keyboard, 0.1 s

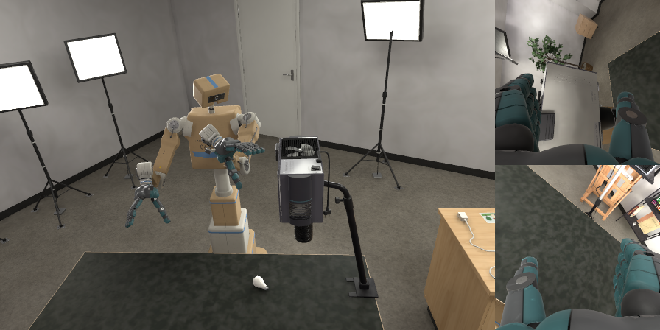R -589 1026 1373, 7 73 -68, -85 -32 -43, 156, tips 0 -96 181, 43 93 184, 14 93 184, -14 93 184, -43 93 184. L -72 727 1302, 62 34 -70, -45 89 4, 156, tips 0 96 181, 43 -94 183, 14 -94 183, -14 -94 183, -43 -94 183. Camera 1524, -4 48 88, 100 9 0

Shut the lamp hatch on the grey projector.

esc
